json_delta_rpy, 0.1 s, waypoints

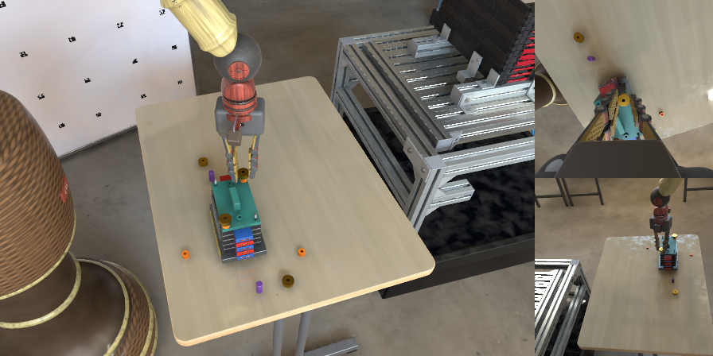R 596 -62 842, 0 0 -100, 97 -24 0, 23. Camera 512 -713 1538, 14 66 -74, 98 -20 1

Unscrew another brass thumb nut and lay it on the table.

{"arm": {"position": {"x": -0.6, "y": 0.0, "z": 1.9}, "rotation": {"roll": 0.0, "pitch": 0.0, "yaw": 50.1}, "grip": 0.13}}
